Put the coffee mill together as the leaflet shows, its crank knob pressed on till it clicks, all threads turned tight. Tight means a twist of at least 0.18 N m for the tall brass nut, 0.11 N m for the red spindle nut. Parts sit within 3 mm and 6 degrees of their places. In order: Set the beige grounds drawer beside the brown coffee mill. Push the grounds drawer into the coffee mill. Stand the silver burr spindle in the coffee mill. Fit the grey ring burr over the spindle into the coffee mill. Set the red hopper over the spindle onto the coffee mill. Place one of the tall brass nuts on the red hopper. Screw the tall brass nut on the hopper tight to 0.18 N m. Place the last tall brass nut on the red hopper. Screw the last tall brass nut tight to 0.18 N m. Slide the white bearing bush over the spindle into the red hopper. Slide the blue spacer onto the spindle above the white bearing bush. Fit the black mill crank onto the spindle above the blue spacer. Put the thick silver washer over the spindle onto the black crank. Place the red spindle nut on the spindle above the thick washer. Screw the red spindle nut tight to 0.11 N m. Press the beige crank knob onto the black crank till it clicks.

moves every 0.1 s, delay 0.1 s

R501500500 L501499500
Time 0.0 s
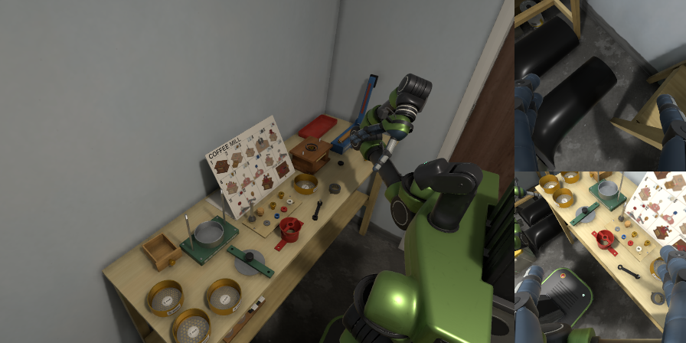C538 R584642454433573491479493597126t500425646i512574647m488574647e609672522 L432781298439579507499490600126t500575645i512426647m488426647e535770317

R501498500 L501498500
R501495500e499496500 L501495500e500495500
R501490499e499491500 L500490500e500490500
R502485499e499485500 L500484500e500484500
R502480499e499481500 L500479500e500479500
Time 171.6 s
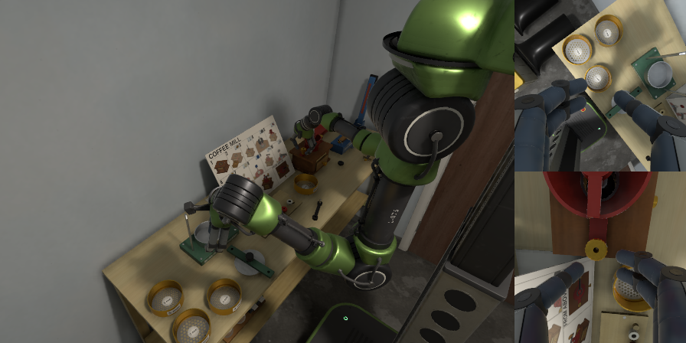C538 R551707551506598518587504450036t500473646i512526646m488526647e616649464 L471652377471595506485490598030t500524646i512477647m488477647e559652359

R496501479505477502500
R495502479504477502500
R495502479504477501500
R495503478504478501500
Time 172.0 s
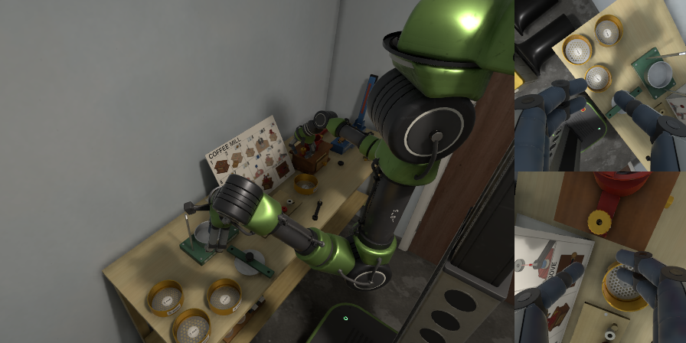C538 R548707544498597525597508476036t500473646i512526646m488526647e620650458 L471652377471595506485490598030t500524646i512477647m488477647e559652359

R495503478503477500500
R495503478503477499500
R495504479502477499500
R495504479502477498500
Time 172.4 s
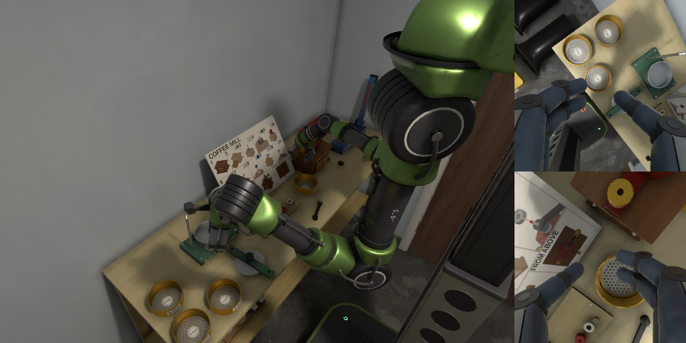C538 R546709536491596528600509505036t500473646i512526646m488526647e623651454 L471652377471595506485490598030t500524646i512477647m488477647e559652359

R495504479502477498500
R495505479501477497500
R495506479501478497500
R495505479501478496500
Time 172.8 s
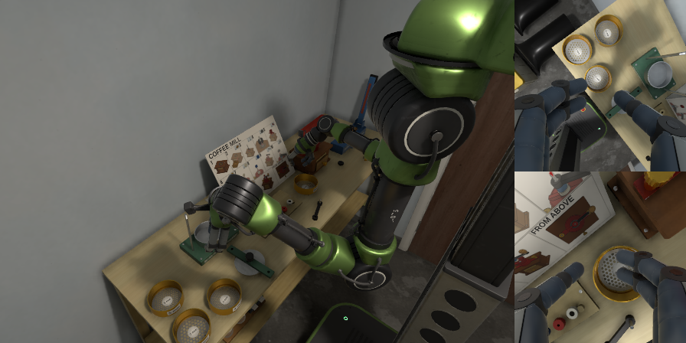C538 R544710529485595527594505533036t500473646i512526646m488526647e623651453 L471652377471595506485490598030t500524646i512477647m488477647e559652359

R495505479501478496500
R494505479501477496500
R494506479500477496500
R495506479500477496500
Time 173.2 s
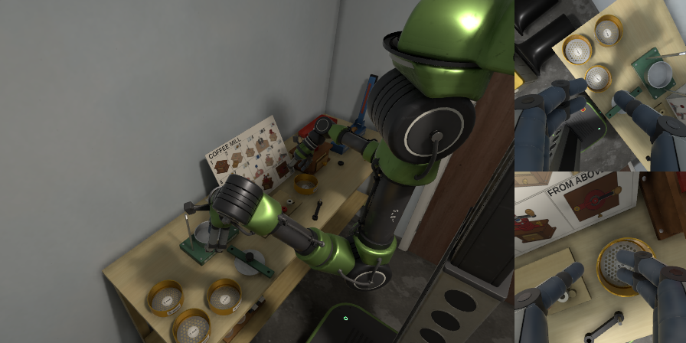C538 R542712521483596524582500557036t500473646i512526646m488526647e622651454 L471652377471595506485490598030t500524646i512477647m488477647e559652359

R495507479499478495500
R495507479499478495500
R494507480499478494500
R494507480498478494500
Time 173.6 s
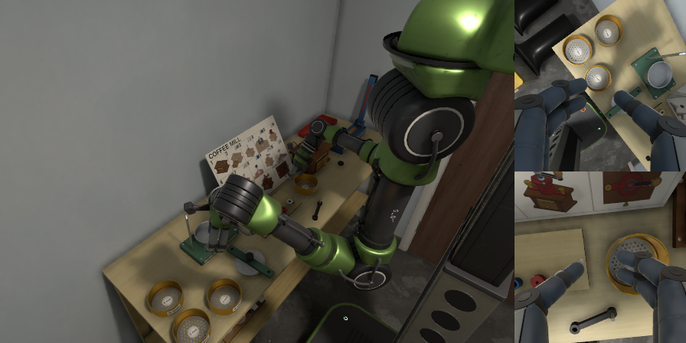C538 R539715514483597519563496578036t500473646i512526646m488526647e620651455 L471652377471595506485490598030t500524646i512477647m488477647e559652359

R494508480497478494500
R495508480497478493500
R495508480497478493500
R494508480497478493500
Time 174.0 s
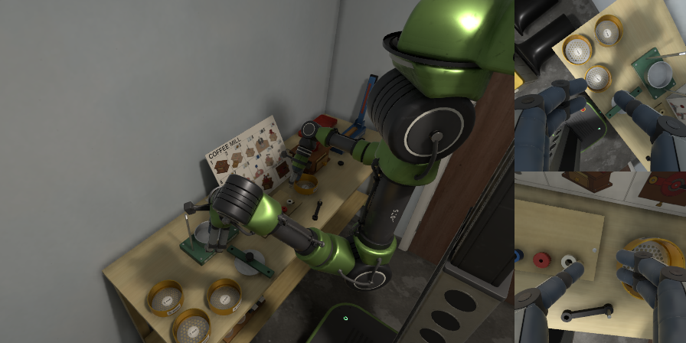C538 R537718507486598512539495592036t500473646i512526646m488526647e615649459 L471652377471595506485490598030t500524646i512477647m488477647e559652359

R494509480496479492500
R494509481496479492500
R494508481496479492500
R495507483497481493500
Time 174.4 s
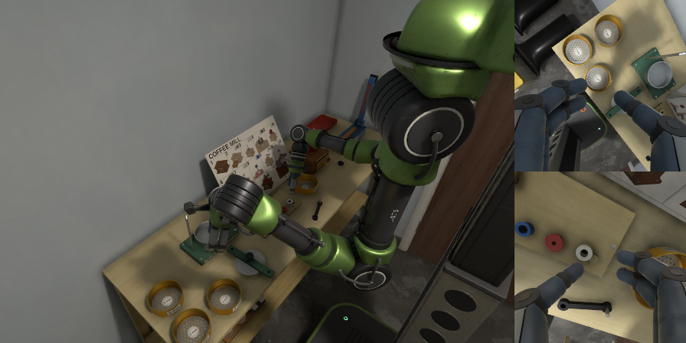C538 R535721500493600505514496599036t500473646i512526646m488526647e607647462 L471652377471595506485490598030t500524646i512477647m488477647e559652359

R496506485497484494500
R498503491498490496500
R500501495
hold
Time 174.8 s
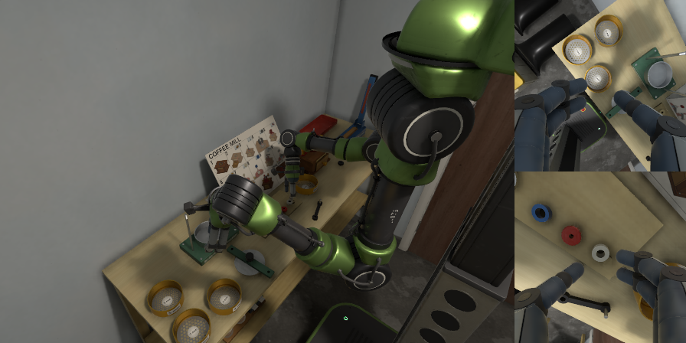C538 R533724495500600500493500600036t500473646i512526646m488526647e600644465 L471652377471595506485490598030t500524646i512477647m488477647e559652359

hold
hold
R501502500500494501500
R501504500500489501500
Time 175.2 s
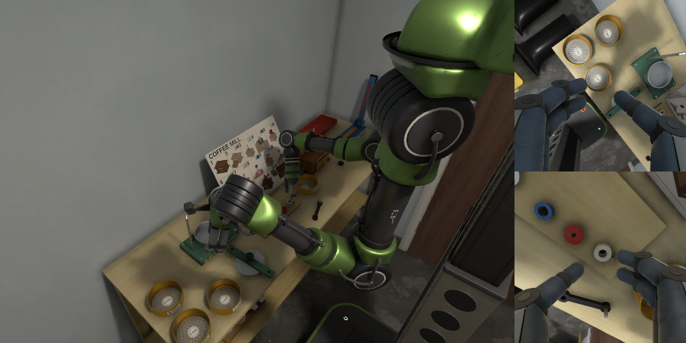C538 R533724494500600500492500600036t500473646i512526646m488526647e600644465 L471652377471595506485490598030t500524646i512477647m488477647e559652359

R501505500500484500500
R501506501500482500500
R501507501500481500500
R501508500500481500500
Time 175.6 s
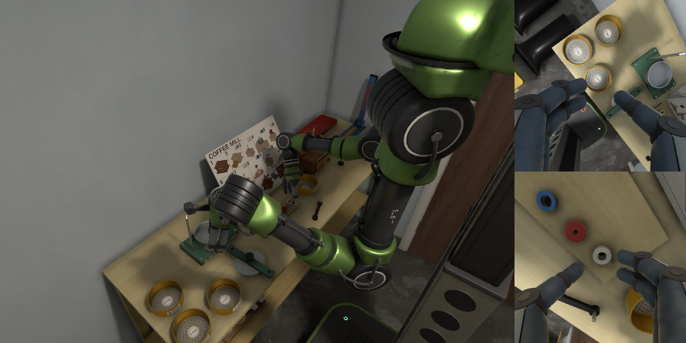C538 R533726494500600500473500596036t500473646i512526646m488526647e597643466 L471652377471595506485490598030t500524646i512477647m488477647e559652359

R501511500500482500500
R501515500500483500500
R501518500500489500500
R501517500
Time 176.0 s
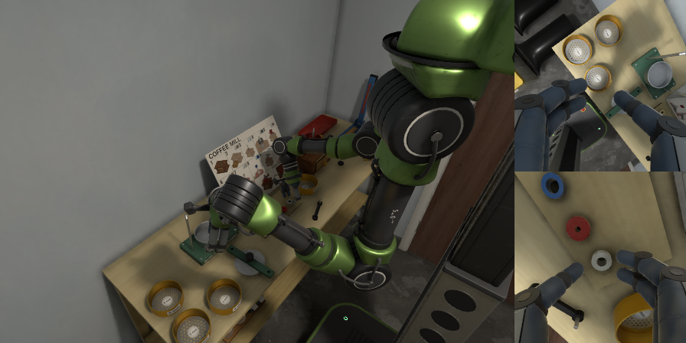C538 R533731495500600500452500588036t500473646i512526646m488526647e592640468 L471652377471595506485490598030t500524646i512477647m488477647e559652359

R501511500
R501505500
hold
hold
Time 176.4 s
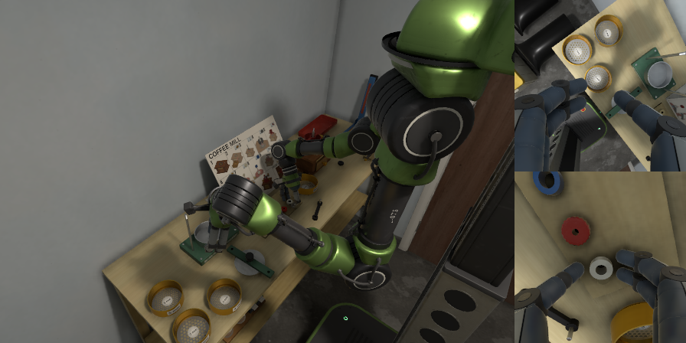C538 R533735495500600499450500587036t500473646i512526646m488526647e589637470 L471652377471595506485490598030t500524646i512477647m488477647e559652359

hold
R502499499t500509500i500492500m500492500
R503499499t500512500i500489500m500488500
Rt500511500i500489500m500489500
Rt500503499i500498499m500497499
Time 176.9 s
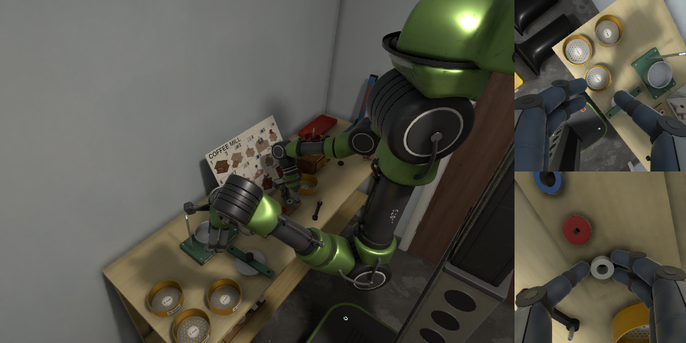C538 R533735494500600500450500587020t500481646i512519647m488518647e589638470 L471652377471595506485490598030t500524646i512477647m488477647e559652359

Rt500506497i500496498m500496498
Rt500510495i500494497m500493497
Ri500493498m500492497
Rt500509497i500492498
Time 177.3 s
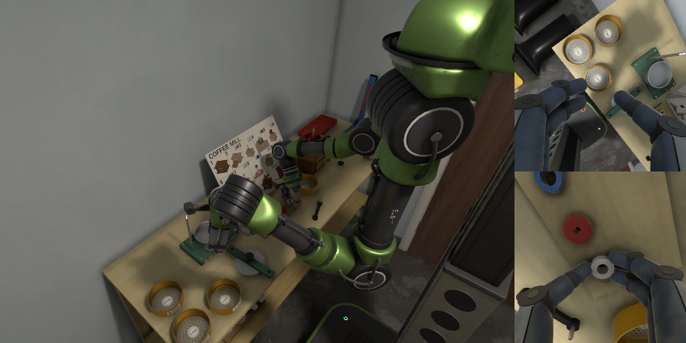C538 R534735494500600500450500587017t500483644i512518646m488517646e589638470 L471652377471595506485490598030t500524646i512477647m488477647e559652359

Rm500491497
R501498500
R502492503501503502500
R504485507501508503500
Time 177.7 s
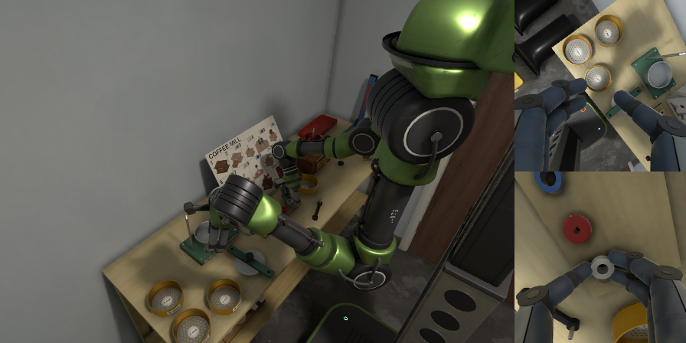C538 R533735495500600500451500587017t500483645i512517646m488517646e589638470 L471652377471595506485490598030t500524646i512477647m488477647e559652359

R507481513502513505500
R509480516502518507500
R510481518503520508500
R510481519503520508500
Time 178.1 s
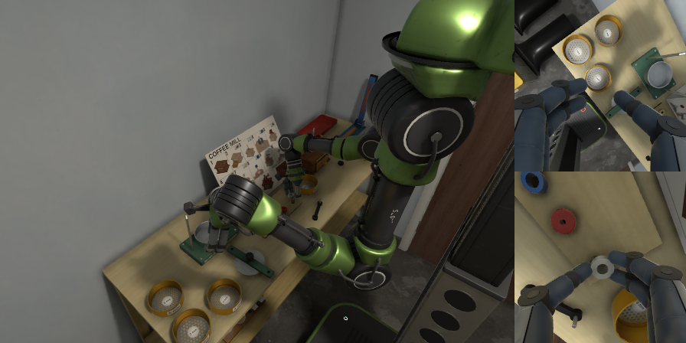C538 R535728499494600503466495594017t500483645i512517646m488517646e598643467 L471652377471595506485490598030t500524646i512477647m488477647e559652359

R510481519503520508500
R509481519502520508500
R510482518502521508500
R509482519502521508500
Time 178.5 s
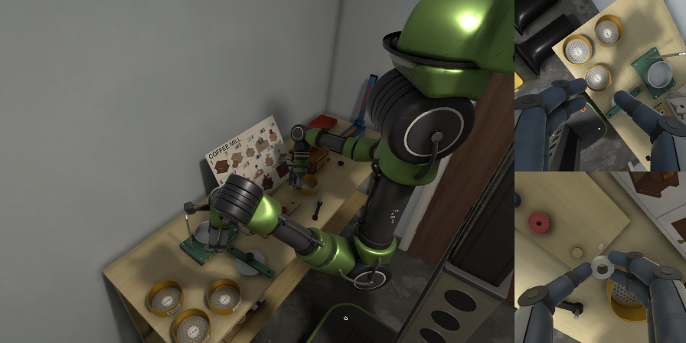C538 R538722506485599508491490599017t500483645i512517646m488517646e607647464 L471652377471595506485490598030t500524646i512477647m488477647e559652359

R509482519502521508500
R509482519501521507500
R510483519501521506500
R509482520501521506500
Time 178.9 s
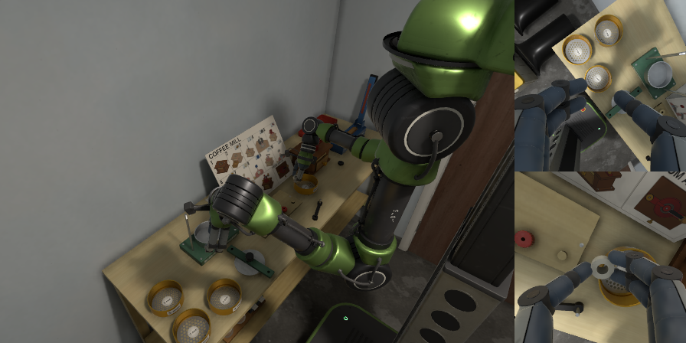C538 R541715513480597515518489598017t500483645i512517646m488517646e614649461 L471652377471595506485490598030t500524646i512477647m488477647e559652359

R509483519500521506500
R509483520500521506500
R509483520499521506500
R509483520499521506500
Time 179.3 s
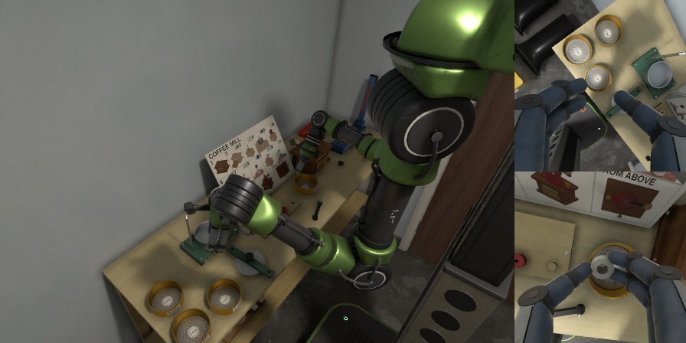C538 R544710520478595521543491590017t500483645i512517646m488517646e619650458 L471652377471595506485490598030t500524646i512477647m488477647e559652359

R509483520499521506500
R509484520498522505500
R509484520498522505500
R509485521497521505500
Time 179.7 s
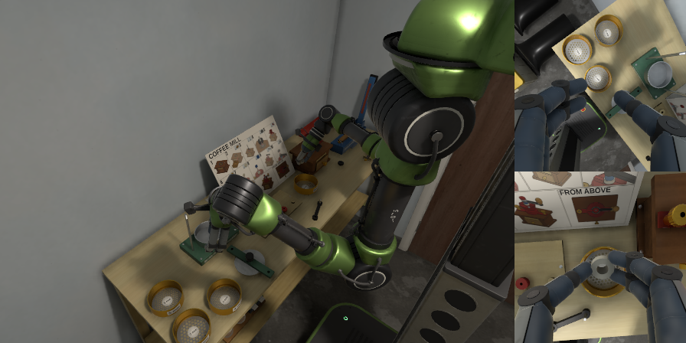C538 R547704528478594525566496575017t500483645i512517646m488517646e621651457 L471652377471595506485490598030t500524646i512477647m488477647e559652359

R509484521497521505500
R509484521497521505500
R509484520497521504500
R509485520497521504500
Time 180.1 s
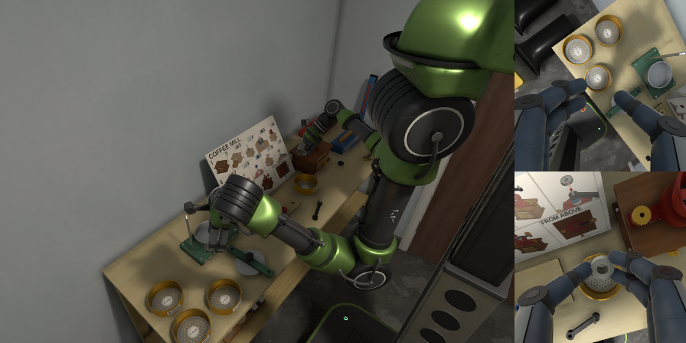C538 R550698535479594527583503556017t500483645i512517646m488517646e622651457 L471652377471595506485490598030t500524646i512477647m488477647e559652359

R508485520496522504500
R508485520496522503500
R508485521496522502500
R509486521496521502500
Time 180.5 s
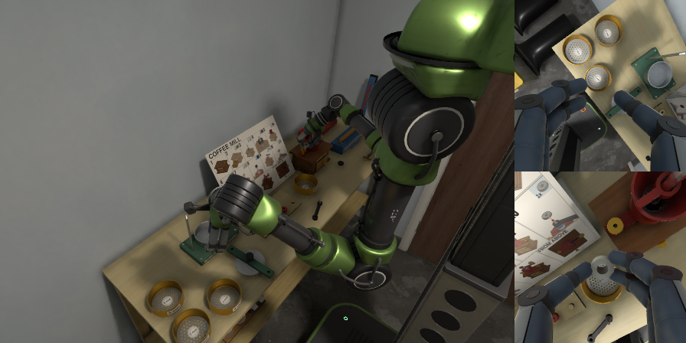C538 R553693543482595527595509531017t500483645i512517646m488517646e623651459 L471652377471595506485490598030t500524646i512477647m488477647e559652359

R508486520495521501500
R508487520494521501500
R508487520494521500500
R508488520493521500500
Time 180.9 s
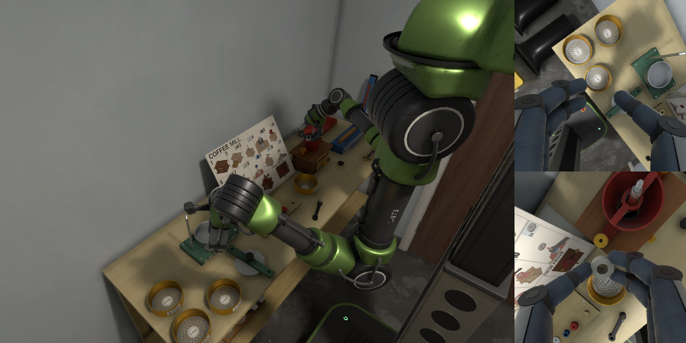C538 R556689550488596524599512505017t500483645i512517646m488517646e621650462 L471652377471595506485490598030t500524646i512477647m488477647e559652359

R508488520493521499500
R508489519493521498500
R508489519493520498500
R507489519492520498500
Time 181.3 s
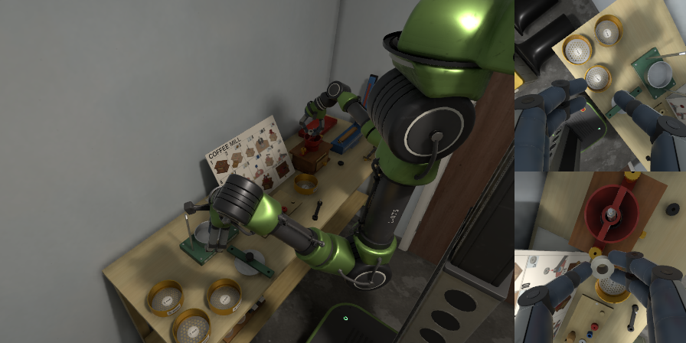C538 R559685557495598518597509479017t500483645i512517646m488517646e619648468 L471652377471595506485490598030t500524646i512477647m488477647e559652359

R507488520492520498500
R507489520491520497500
R508489520491520497500
R508490519492520498500
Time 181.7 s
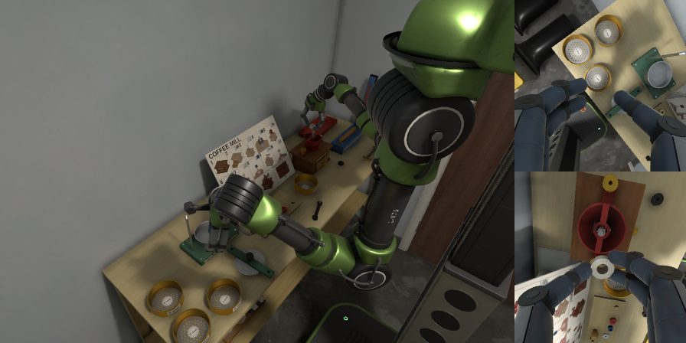C538 R561682564501600508589503455017t500483645i512517646m488517646e615645475 L471652377471595506485490598030t500524646i512477647m488477647e559652359

R507491517493518498500
R506492514494515498500
R504494508496509499500
Rt500508498i500492497
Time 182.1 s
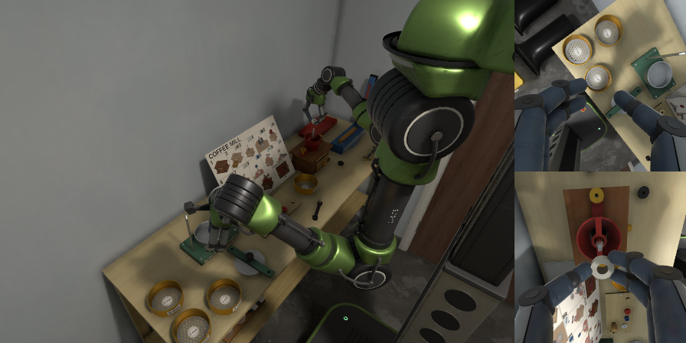C538 R564679570504600498578496437017t500483645i512517646m488517646e612641483 L471652377471595506485490598030t500524646i512477647m488477647e559652359

hold
R501499499
hold
R501500499
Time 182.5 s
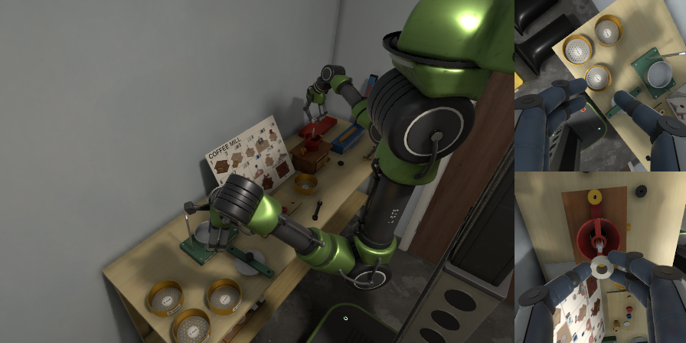C538 R564678571504600498576496436017t500483645i512517646m488516646e612640485 L471652377471595506485490598030t500524646i512477647m488477647e559652359

R501507500501500500500
R502516500502501501500
R502523500
R502526500502500501500
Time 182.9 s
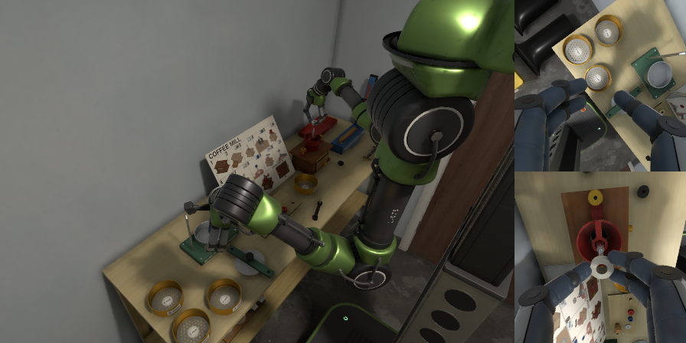C538 R564682571503600499576497435017t500483645i512517646m488516646e612641484 L471652377471595506485490598030t500524646i512477647m488477647e559652359

R501525500
R501525500
R501524499
R501523499
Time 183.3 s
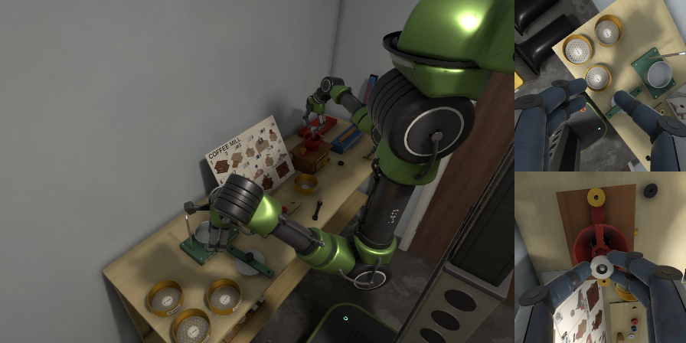C538 R564691571503600500576498435017t500483645i512517646m488516646e613642482 L471652377471595506485490598030t500524646i512477647m488477647e559652359

R500519499
R500514499
R500507499
hold
